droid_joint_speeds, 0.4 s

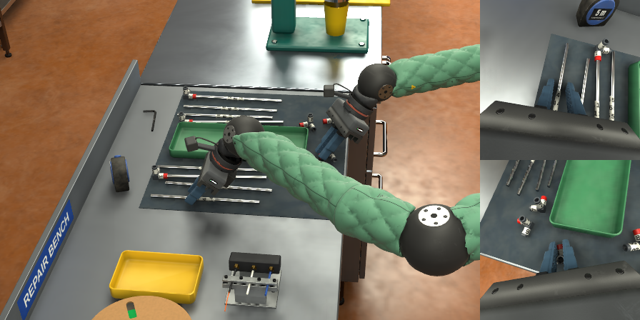R joints 74 -15 -82 59 -112 53 4, 796 533 901, 21 59 -78, 94 -34 -1, 13. L joints 64 70 -67 73 -127 61 55, 866 860 898, 43 42 -80, 70 -71 0, 24. Torso joints 652. Camera -307 1536 1990, 66 -46 -60, -60 -80 -5

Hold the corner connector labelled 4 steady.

[0.00, 0.00, 0.00, 0.00, 0.00, 0.00, 0.00, 1.00, 0.00, 0.00, 0.00, -0.01, 0.00, 0.00, -0.01, 1.00, 0.000]
